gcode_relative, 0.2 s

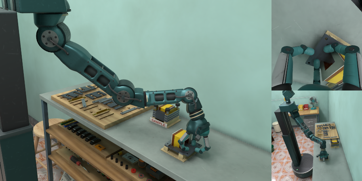R 503 -390 35, 0 6 -100, -13 99 6, 34, tips 0 -17 135, 26 15 137, -26 15 137. Base. Camera -315 -943 665, 61 71 -36, 77 -64 5

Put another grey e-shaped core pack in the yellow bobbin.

G91 G1 X0.0 Y0.0 Z0.0 A0.0 B0.0 C0.0 S19.1
M100 (thumb) 0.0 -5.0 3.1
M100 (index) 12.0 6.0 13.0
M100 (middle) -12.0 6.0 13.0
